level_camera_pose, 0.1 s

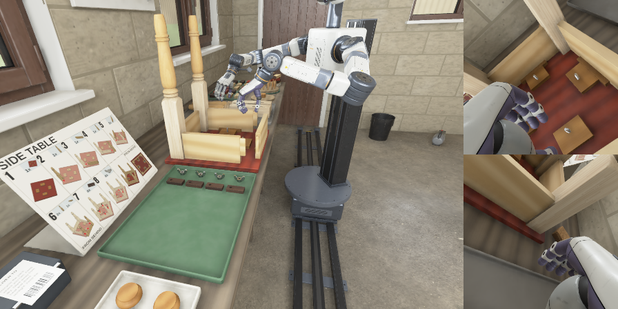R -51 392 1440, -17 98 5, -52 -5 -86, 74, tips 15 2 124, 21 91 126, 4 91 126, -13 91 121, -28 93 108. L 70 333 1022, 7 100 1, 95 -6 -32, 32, tips 15 -23 124, 21 -70 125, 4 -70 125, -12 -71 121, -28 -73 109. Base. Camera 1284, -2 47 88, 100 3 0
R487598610483598505448495414074t500500500i500500500m500500500r500500500l500500500 L518583505507600501595494468032t500500500i500500500m500500500r500500500l500500500 B500500500

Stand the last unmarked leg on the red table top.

R492601612498600508457506410074l500499501 L517583505507600501595494468032t500501500r500499500
